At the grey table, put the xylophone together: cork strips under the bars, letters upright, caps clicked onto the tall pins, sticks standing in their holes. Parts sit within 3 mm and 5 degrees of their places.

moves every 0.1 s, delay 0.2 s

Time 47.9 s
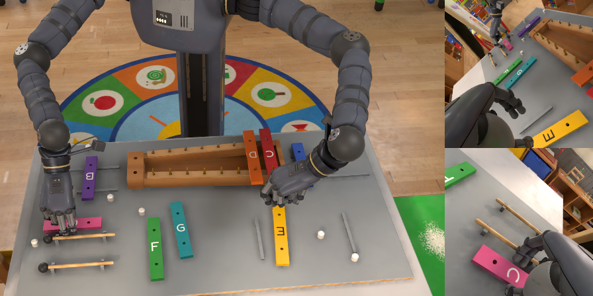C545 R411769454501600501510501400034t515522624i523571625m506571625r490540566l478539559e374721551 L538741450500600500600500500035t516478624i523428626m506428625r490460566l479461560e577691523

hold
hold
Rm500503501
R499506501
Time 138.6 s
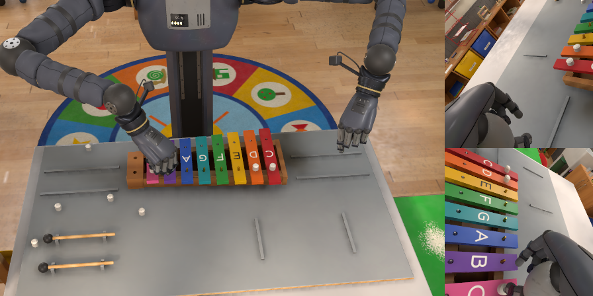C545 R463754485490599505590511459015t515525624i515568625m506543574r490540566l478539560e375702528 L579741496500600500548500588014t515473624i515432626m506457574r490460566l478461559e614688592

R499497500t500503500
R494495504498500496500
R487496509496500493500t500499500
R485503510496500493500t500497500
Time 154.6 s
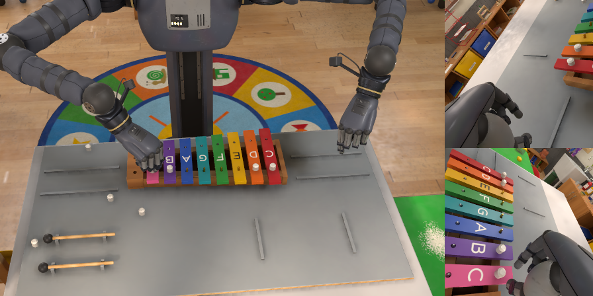C545 R454752484500600500593500462010t515528624i515564625m506544572r490541564l478539558e365704536 L579741496500600500548500588014t515473624i515432626m506457574r490460566l478461559e614688592

R463522488
R477518492500498500500
R490511496
hold
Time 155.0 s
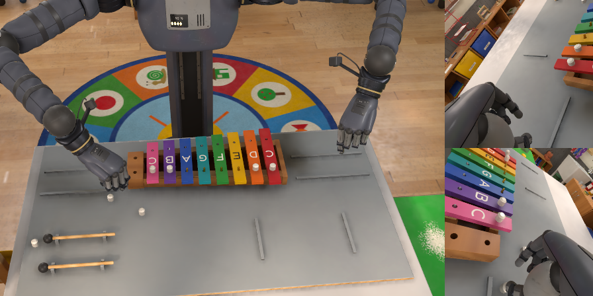C545 R434762477500600500594500467014t515526624i515567625m506544574r490541566l479539559e359706542 L579741496500600500548500588014t515473624i515432626m506457574r490460566l478461559e614688592

hold
R500501501
R500503501
R500510500
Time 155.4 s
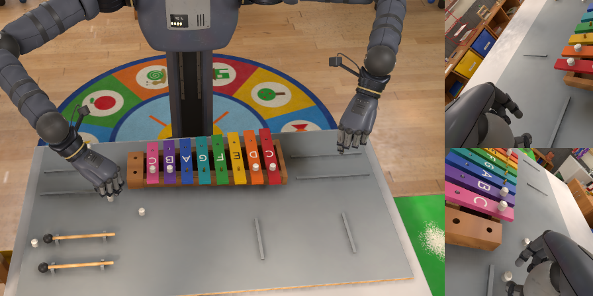C545 R431764476500600500595500468014t515526624i515567625m506544574r490541566l479539559e359707543 L579741496500600500548500588014t515473624i515432626m506457574r490460566l478461559e614688592

R501516500
R501516500
R500511500
R499506500
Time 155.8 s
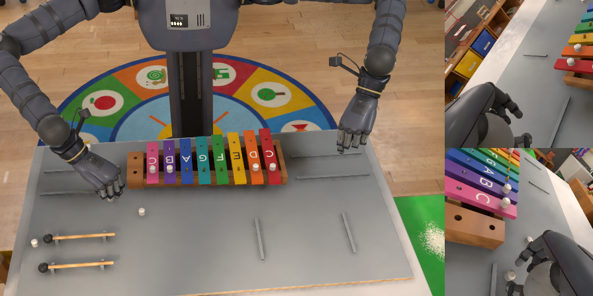C545 R431768476500600500595500468014t515526624i515567625m506544574r490541566l479539559e359709542 L579741496500600500548500588014t515473624i515432626m506457574r490460566l478461559e614688592

hold
R500501500
hold
Rt500504500i500497500
Rt500508500i501492500
Rt500504499i501496499m500500499r500500499
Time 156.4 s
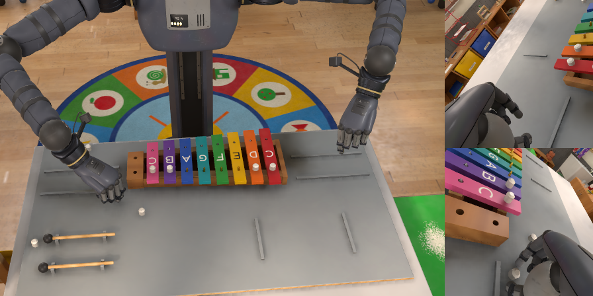C545 R431770476500600500595500468014t515526624i515567625m506544574r490541566l479539559e360710542 L579741496500600500548500588014t515473624i515432626m506457574r490460566l478461559e614688592

Rt500508498i501491498m500500497r500500497l500500497
R500501500t500509497i501491497
Rm500500497r500500497
R500499500m500500497r500500497l501500498
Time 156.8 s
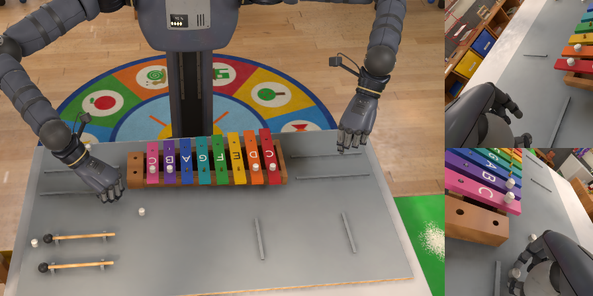C545 R431770476500600500595500468005t515532623i516561624m507544573r490541565l479539559e360710542 L579741496500600500548500588014t515473624i515432626m506457574r490460566l478461559e614688592

R501489500t502507498m500500497l501501498
R504477501m500500497r500500497l501501498
R518467505m500500497r500500497l500500498
R533463509e506483489
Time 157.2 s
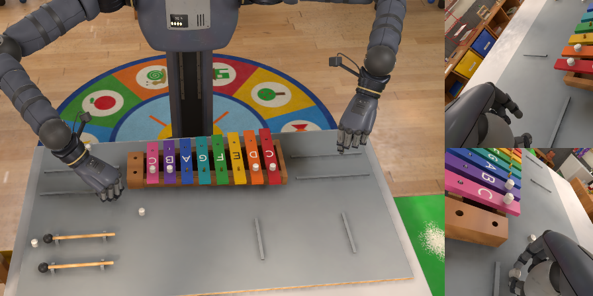C545 R431768476500600500595500468003t514534623i516559624m507544569r490541561l479540556e360709542 L579741496500600500548500588014t515473624i515432626m506457574r490460566l478461559e614688592

R547469513m500500497r500501497l500500498e513486483
R555478515e519490479
R559486516m500500497l500501498e526493475
R560490516e528493475
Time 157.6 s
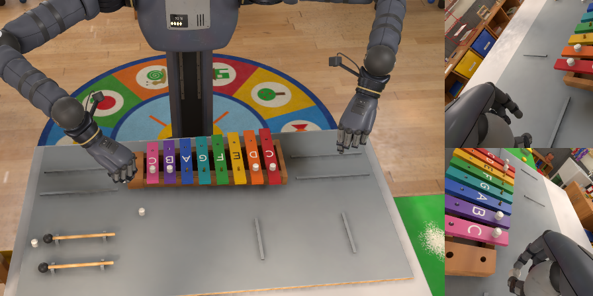C545 R444754479500600500595500468003t515534623i516559624m507544566r490541558l479540553e362704538 L579741496500600500548500588014t515473624i515432626m506457574r490460566l478461559e614688592

R559495516m500501498r499501499l500501499
R554499515
R538508511
R521514506
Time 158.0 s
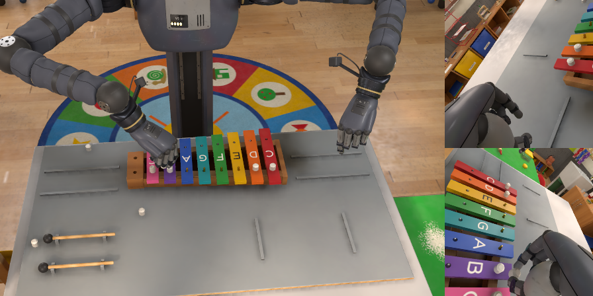C545 R466749485500600500595500468003t515534623i516559624m507544563r490541557l478541552e374702528 L579741496500600500548500588014t515473624i515432626m506457574r490460566l478461559e614688592

R508512502
hold
hold
hold
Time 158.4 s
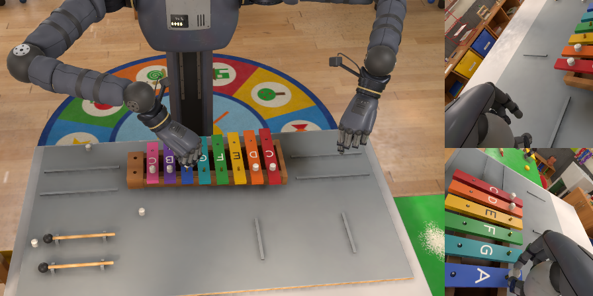C545 R480753490500600500595500468003t515534623i516559624m507545563r490542556l478541551e382704524 L579741496500600500548500588014t515473624i515432626m506457574r490460566l478461559e614688592

R499506500
R499511500
R499512500
R500509500
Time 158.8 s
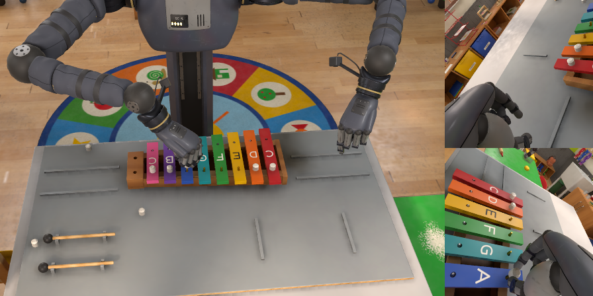C545 R480753489500600500595500468003t515534623i516559624m507545563r490542556l478541551e382704524 L579741496500600500548500588014t515473624i515432626m506457574r490460566l478461559e614688592

R500506501
hold
hold
hold
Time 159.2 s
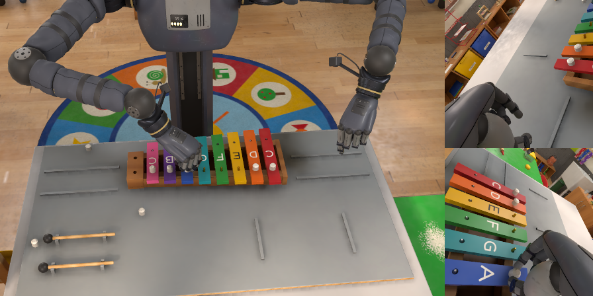C545 R480757490500600500595500468003t515534623i516559624m507545563r490542556l478541551e382706524 L579741496500600500548500588014t515473624i515432626m506457574r490460566l478461559e614688592

Rt500503499i500497499
Rt500499500i500499500
Rt500498500i500502500
Rt500497500i500503500
hold
Ri500502500m500500501
Rt500498501i499503501m500500502r500499504l500499504
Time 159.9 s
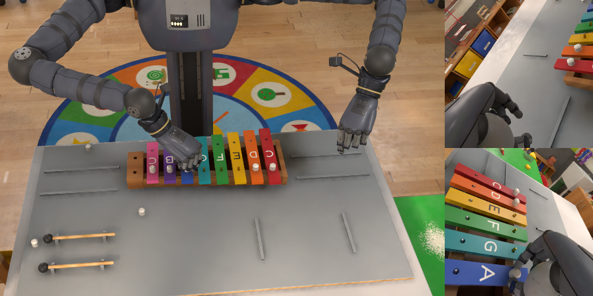C545 R480757490500600500595500468006t515532623i516561624m507545563r490542556l478541551e382706524 L579741496500600500548500588014t515473624i515432626m506457574r490460566l478461559e614688592

Rt500497501i499503501m500498507l500499503
R500497499500501500500t500497501i499503501m500499507r501498504l501498506
R500491499500503500500i500502500m500500504r500499505l501499504
R503488498500505502500m499500502r500499505l501499504
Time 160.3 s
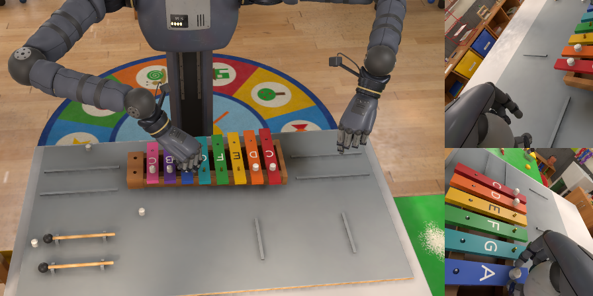C545 R480757490500600500595500468011t515528624i515565625m507544567r490541560l478540554e382706524 L579741496500600500548500588014t515473624i515432626m506457574r490460566l478461559e614688592

R508489495502507505500t500499500m499500502
R513493493503506506500r500500502l500500502
R514499492503503506500m500500502r500500501e524489488
R510503494502501505500m500500502e517492492
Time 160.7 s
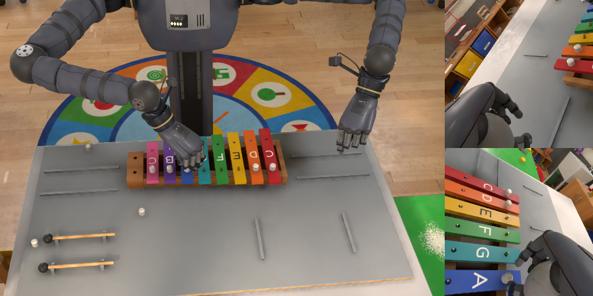C545 R482752488496600502592505460013t515527624i515567625m506543571r490540565l479539559e385703522 L579741496500600500548500588014t515473624i515432626m506457574r490460566l478461559e614688592

R504504497m500500502e509496496
R500507500m500500502
R499509500m500500502
R500512500
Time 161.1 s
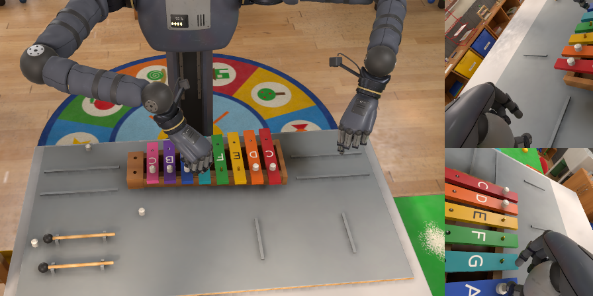C545 R485753486490599505591511459013t515527624i515567625m506543572r490540566l478539560e392701519 L579741496500600500548500588014t515473624i515432626m506457574r490460566l478461559e614688592

R500516500
R499518501
R498518501t502501501
hold
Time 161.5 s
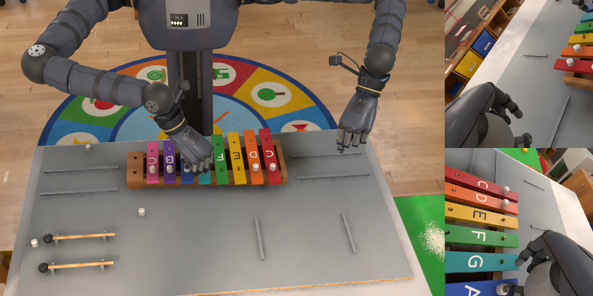C545 R485754486490599504590510459015t514525624i515567625m506543574r490540566l478539560e392701519 L579741496500600500548500588014t515473624i515432626m506457574r490460566l478461559e614688592

Rt504500501
hold
R498513501t505500501
R498507501
R498502501t506500501
R499498501
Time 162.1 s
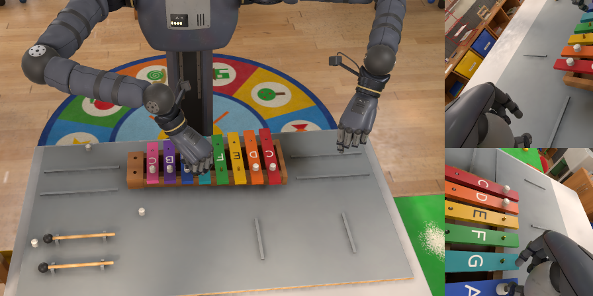C545 R485754486489599504590511459013t513527624i515567625m506543574r490540566l478539560e393701519 L579741496500600500548500588014t515473624i515432626m506457574r490460566l478461559e614688592

R499496502t504499501
Rt500499500
R499501501t497500500
R500504500
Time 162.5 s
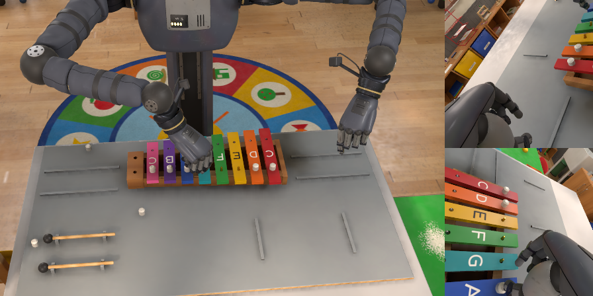C545 R485752486490599504591511459014t518526625i515567625m506543574r490540566l478539560e392701519 L579741496500600500548500588014t515473624i515432626m506457574r490460566l478461559e614688592

R500506500
R500509500
R500511500
R499516501
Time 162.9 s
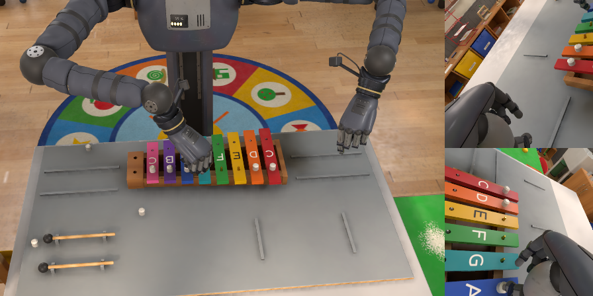C545 R485754486490599504591510459014t516526625i515567625m506543574r490540566l478539560e392701519 L579741496500600500548500588014t515473624i515432626m506457574r490460566l478461559e614688592

R499518500
hold
Rt501502500
hold
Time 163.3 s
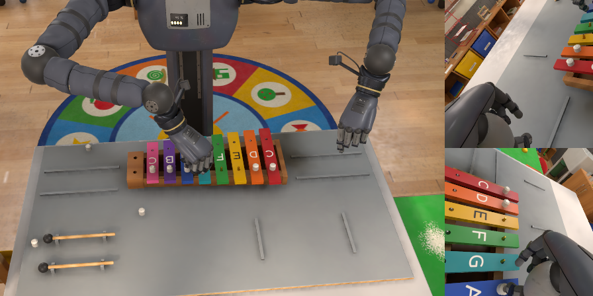C545 R486754486490599504590510459015t514525624i515567625m506543574r490540566l478539560e392702519 L579741496500600500548500588014t515473624i515432626m506457574r490460566l478461559e614688592

hold
R497511501t501503500
R498505501t501504500
R499500500
R498496501e493493502
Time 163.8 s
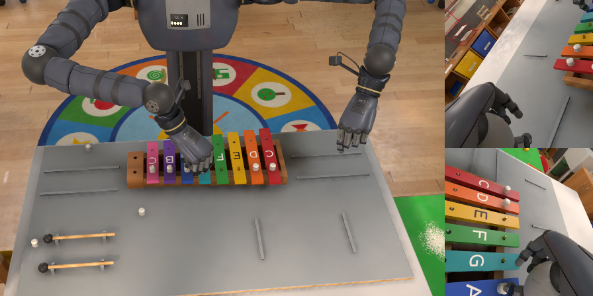C545 R485754487489599504590512459014t514526624i515567625m506543574r490540566l478539560e393702519 L579741496500600500548500588014t515473624i515432626m506457574r490460566l478461559e614688592

R492495505498500495500
R486497508496500492500t500499500
R486503508497500493500
R489509506498500495500t500498500
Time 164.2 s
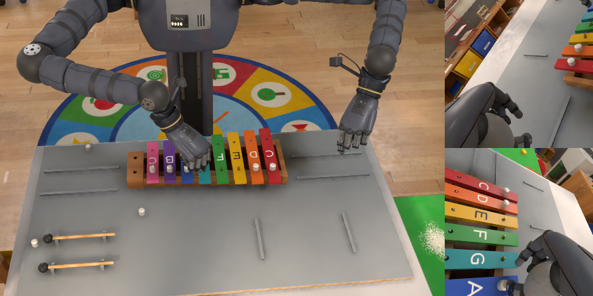C545 R483752488494600503591507459012t515528624i515567625m506543574r490540566l478539560e390701520 L579741496500600500548500588014t515473624i515432626m506457574r490460566l478461559e614688592

R495513503
R499514501
R501509500
hold
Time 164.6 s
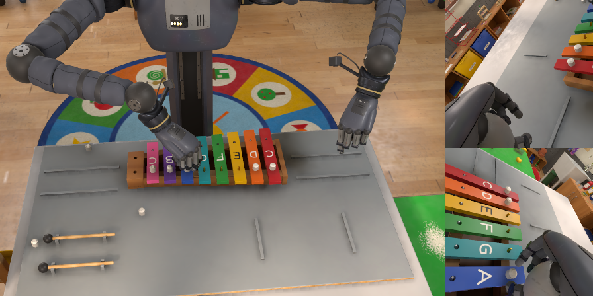C545 R480755489500600500591500459014t515526624i515567625m506543574r490540566l478539560e382704524 L579741496500600500548500588014t515473624i515432626m506457574r490460566l478461559e614688592

hold
hold
Rt500505500i500496500
hold
Rt500505500i500496500
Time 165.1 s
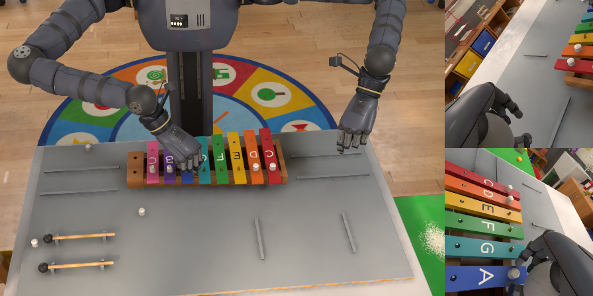C545 R480757489500600500591500459014t515526624i515567625m506543574r490540566l478539560e382705524 L579741496500600500548500588014t515473624i515432626m506457574r490460566l478461559e614688592

Rt500504500i500496500
Rt500504500i500496500
Rt500504500i501495500
Rt500499500i501495500
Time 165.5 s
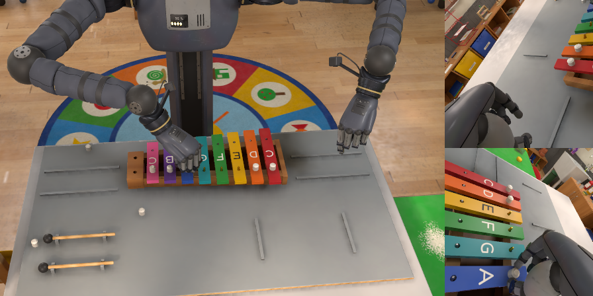C545 R480757489500600500591500459006t515532624i515563625m506543574r490540566l478539560e382705524 L579741496500600500548500588014t515473624i515432626m506457574r490460566l478461559e614688592

Rt500503499i500498499
Ri500498499m500500498r500501499l501500498
R500500500t500504499m500500497r500501498
R500499500l500500498
R500499500m500500498r500500498l500500498
hold
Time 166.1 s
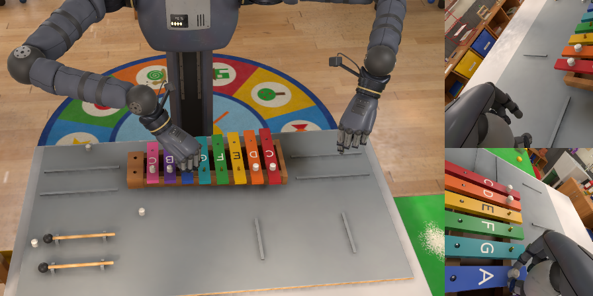C545 R480757489500600500591501459004t515533624i516560625m506543573r490541565l479539558e382705524 L579741496500600500548500588014t515473624i515432626m506457574r490460566l478461559e614688592

Rm500500499
hold
R498496501t500502500i500499500
R495489503500498500500t501500500i500499500
R484487508500495500500t500498500i500501500
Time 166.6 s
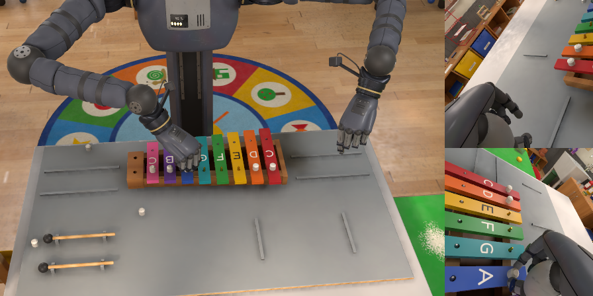C545 R480756489500600500591501459004t515533624i516560625m506543571r490540563l479539557e382705524 L579741496500600500548500588014t515473624i515432626m506457574r490460566l478461559e614688592

R468492515500490500500t500495500i500502500
R455499520500486500500t500493500i500507500m500500502r500500501l500500501
R448504524500483500500r500500502l500500502
R445506525501482500500i499504500m500500502e459498537
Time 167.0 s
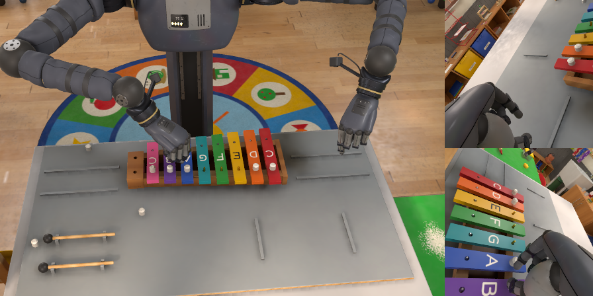C545 R470752494500600500595500468007t515531624i516562626m506543571r490540563l479539557e375703528 L579741496500600500548500588014t515473624i515432626m506457574r490460566l478461559e614688592

R444508526501482500500i499502500m500500502r500500502l500500502e462495539
R444508525501482500500
R445508526501482500500r500500501
R444508526501481500500r500500501
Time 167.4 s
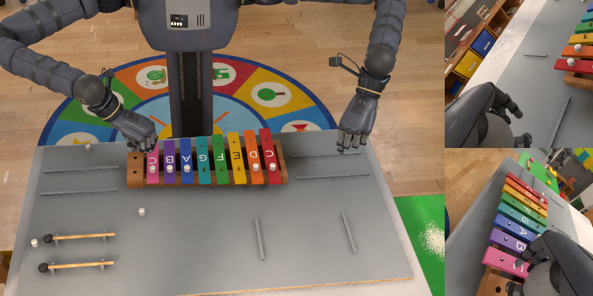C545 R447754504500600500600500493014t515526624i515567626m506543573r490540565l478539559e358702543 L579741496500600500548500588014t515473624i515432626m506457574r490460566l478461559e614688592

R444508526501481501500l501500500
R446510525501482501500
R449513523501484501500
R460517518501487500500
